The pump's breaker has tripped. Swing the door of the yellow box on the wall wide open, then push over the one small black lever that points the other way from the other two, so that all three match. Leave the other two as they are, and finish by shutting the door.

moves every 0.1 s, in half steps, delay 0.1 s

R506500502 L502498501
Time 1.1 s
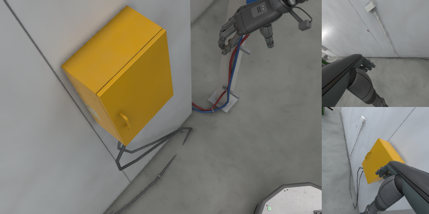C564 R548719403500600500400500493114t518487647i525624648m505625649r485625645l467623622e626709457 L493783160500600500600500507114t518513647i525376648m505376649r485375645l467377622e581784144

hold
Ri501500500r500488501l500497501
Ri502500500m502500500r500451492l502474508
Ri503500500r502431465l507437495
Rm502500500r503443437l509430461
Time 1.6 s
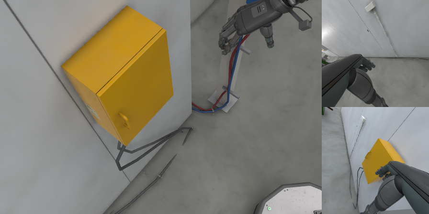C564 R548718403500600500400500493114t518487647i527624649m506625649r485572633l469589630e626709457 L493783160500600500600500507114t518513647i525376648m505376649r485375645l467377622e581784144

Rr503475446l506456446
Rl501489459
Rl500501485
Ri500499500l500501494
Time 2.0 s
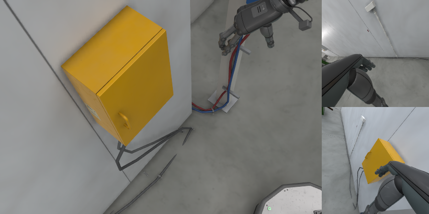C564 R548718403500600500400500493114t518487647i528624648m507625649r488548580l474545575e626709457 L493783160500600500600500507114t518513647i525376648m505376649r485375645l467377622e581784144

R491510495504496508500t500503501i500494501m500496500l501501496e479514505
R469522485509490518500t500507501i500491501m500493500e465524509
R440540471517484531500t500510501i500489500m500490500e458534511
R418556461520480539500t500511500i500490500m500490500e475520506
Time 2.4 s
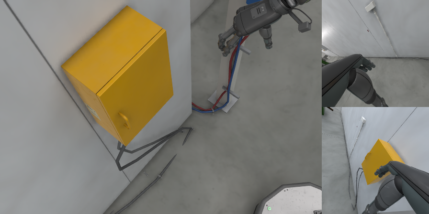C564 R543721402493600504401493489103t518494648i528613650m507617649r488547579l475546571e623711458 L493783160500600500600500507114t518513647i525376648m505376649r485375645l467377622e581784144

R412564459523478544500t500510500i500490500m500490500e482512504 L503498499
R418562461525476545500t500510500i500490500m500490500e495504502
R427556466527474543500t500510500i500490500m500489500e474530508
R426558468531472546500t500511500i500490500m500489500e452562515
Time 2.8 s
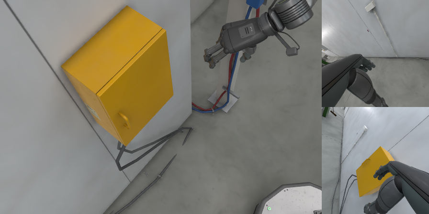C564 R530730397473595514406476477080t518506648i528602649m507606649r488547579l475546571e621713459 L493783160500600500600500507114t518513647i525376648m505376649r485375645l467377622e581784144

R420562468533468552500t500510500i500490500m500489500
R413566470533468558500t500510500i500489500m500489500
R412566472528470560500t500510500i500489500m500489500
R422560475522472560500t500509500m500489500
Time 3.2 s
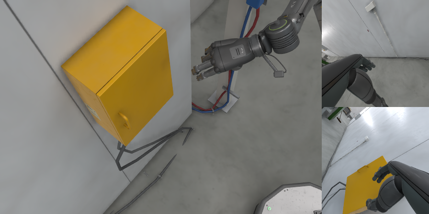C564 R515739392445581523420458457053t518519648i528588649m507591649r488547579l475546571e611728462 L493783160500600500600500507114t518513647i525376648m505376649r485375645l467377622e581784144

R433554479515472560500t500510500i500495500m501495500
R446546484513472560500t500504500i500496500m501495500
R460542488514474558500t500504500m500496500
R469538491512474557500t500502499m500499499
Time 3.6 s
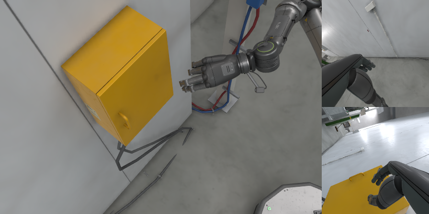C564 R502747388417553518448439440035t518528648i528580649m508581649r488547579l475546571e608749465 L493783160500600500600500507114t518513647i525376648m505376649r485375645l467377622e581784143

R479534495513474555500t500510498i500495499m500496499r500501498l500500499
R484528497513474555500t500502500i500500499m500499500r500501500l500500501
R491526497515474549500t500504499i500498499m500497499r500500499l500500499
R492524497517474542500t500497501i500502501m500501501r500500501l500500501
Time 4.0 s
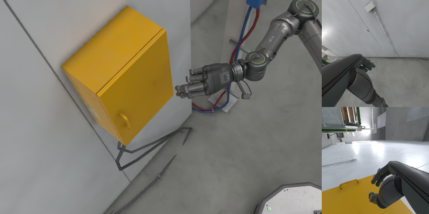C564 R497750387405529509473432432027t518534647i528578649m508579649r488548578l475546571e611770464 L493783160500600500600500507114t518513647i525376648m505376649r485375645l467377622e581784143

R491522497517476536500
R491520497516480527500
R491518497514484520500
R493514496513488513500
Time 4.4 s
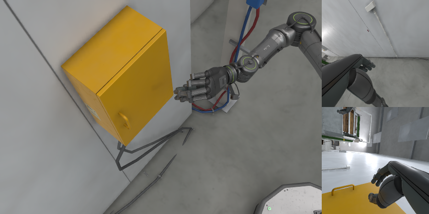C564 R495753385400510498495435424030t518532648i528579650m508580649r488548579l474546571e612783462 L493783160500600500600500507114t518513647i525376648m505376649r485375645l467377622e581784143

R495512496511490510500
R495510496511492510500
R495508496509492510500
R493512496512492508500
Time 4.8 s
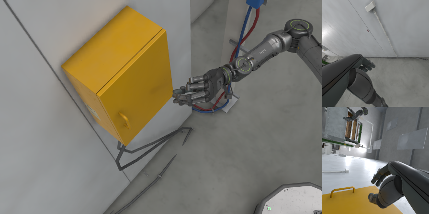C564 R494755384400504493503440420030t518532648i528579650m508580649r488548579l474546571e611788460 L493783160500600500600500507114t518513647i525376648m505376649r485375645l467377622e581784143

R482524490520490511500
R469538481529490514500
R460542476533490514500
R457540472532494511500
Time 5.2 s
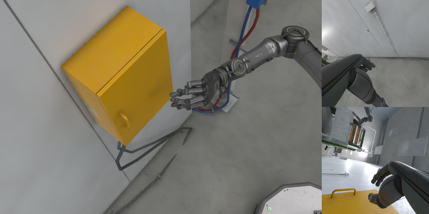C564 R490759381401498488512450414030t518532648i528579650m508580649r488548579l474546571e606798455 L493783160500600500600500507114t518513647i525376648m505376649r485375645l467377622e581784143

R457536472529498508500
R457534470528502505500
R454534467530506506500
R448534465530510504500
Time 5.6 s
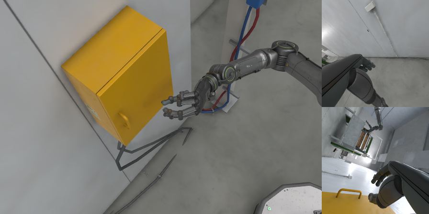C564 R483765376401495486515466407030t518532648i528579650m508580649r488548579l474546571e598807447 L493783160500600500600500507114t518513647i525376648m505376649r485375645l467377622e581784143

R446536460532514505500
R443534457533518503500
R445532458533522503500
R450528460533528503500
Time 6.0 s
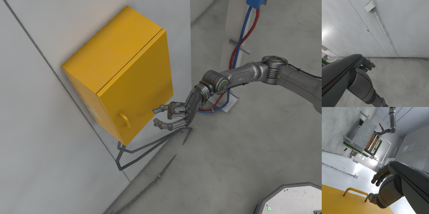C564 R474771370400494493508483402030t518532648i528579650m508580649r488548579l474546571e587817434 L493783160500600500600500507114t518513647i525376648m505376649r485375645l467377622e581784143

R461522465528530503500
R475512474522528503500
R488506485514522503500
R498500495508514501500
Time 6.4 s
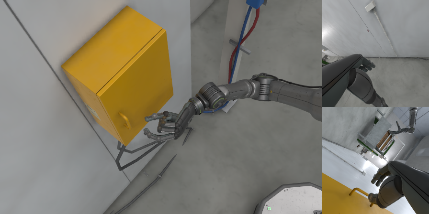C564 R467774365401492507493498400030t518532648i528579650m508580649r488548579l474546571e580825421 L493783160500600500600500507114t518513647i525376648m505376649r485375645l467377622e581784143

hold
R501498503
hold
hold
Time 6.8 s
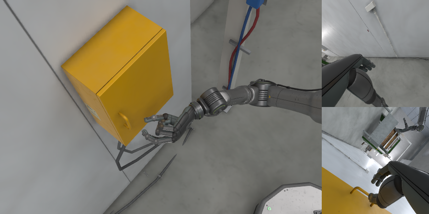C564 R467775365401491511489500401030t518532648i528579650m508580649r488548579l474546571e580826419 L493783160500600500600500507114t518513647i525376648m505376649r485375645l467377622e581784143

hold
hold
R506496502
hold
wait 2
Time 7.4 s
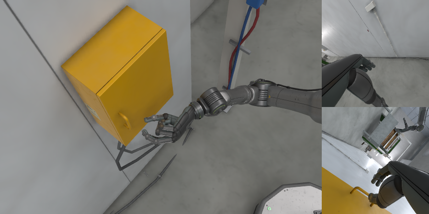C564 R467774365401492511489500401030t518532648i528579650m508580649r488548579l474546571e580826420 L493783160500600500600500507114t518513647i525376648m505376649r485375645l467377622e581784143

hold
R475494504
R447492507
R425488510
R420490511t500502500i500497500m500497500
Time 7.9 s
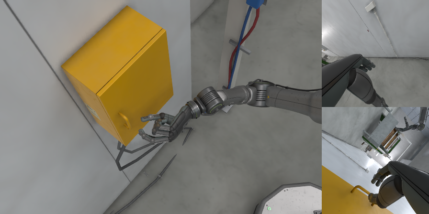C564 R460774366401492511489500401030t518532648i528579650m508580649r488548579l474546571e575825418 L493783160500600500600500507114t518513647i525376648m505376649r485375645l467377622e581784143

R432490508t500506500i500493500m500494500
R447492507m500494500
R468494506t500505500i500493500m500494500
R486496504499502502500t500504500i500493500m500494500
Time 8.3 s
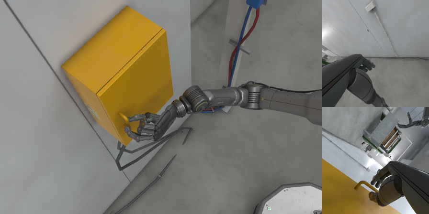C564 R450773367401491511489500401015t518538648i528571650m508572650r488548579l474546571e569822414 L493783160500600500600500507114t518513647i525376648m505376649r485375645l467377622e581784143

R497498503t500504500i500493500m500494500
Rt500505500i500493499m500494499
Rt500505500i500493499m500494499
Rt499505500m500494500
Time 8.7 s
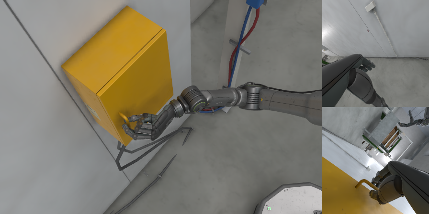C564 R450773367401491512488500401003t518543648i528563649m508565649r488548579l474546571e569822414 L493783160500600500600500507114t518513647i525376648m505376649r485375645l467377622e581784143

Rt499505500i500499500
Rt500506498i499496499m499498499r500500499l501500499
Rt503520492i497489496m499493495r500500497l501501497
R504498499500498500500t504532484i495483492m499486491r500500496
R513498494500496500500t505534483i495481491m499485491r500500496l501500497
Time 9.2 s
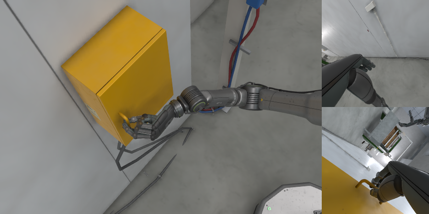C564 R449773367401491512488500401000t518548647i528561649m507561648r488548577l475547569e569822414 L493783160500600500600500507114t518513647i525376648m505376649r485375645l467377622e581784143

R524496487500492500500t505533484i495481491r500500497l501500497
R543494473500484500500t505531485i498480491m498487492r500500497
R564494463500476500500i498481491r500500497l500501497
R590496459500468500500i493481491m502491495r500501497
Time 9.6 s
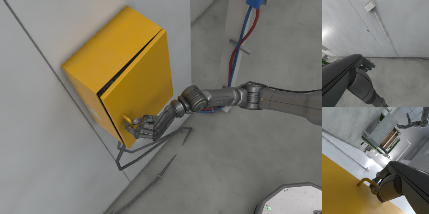C564 R453772364401491507493500400000t518555645i529560649m504553644r488548573l475547566e571822415 L493783160500600500600500507114t518513647i525376648m505376649r485375645l467377622e581784143

R613498461500462500500t504526486m502494497r500501497l500501497
R631498465500458500500r500501497l500501497
R641498472500456500500r500501497
R647498485500456500500l500501498
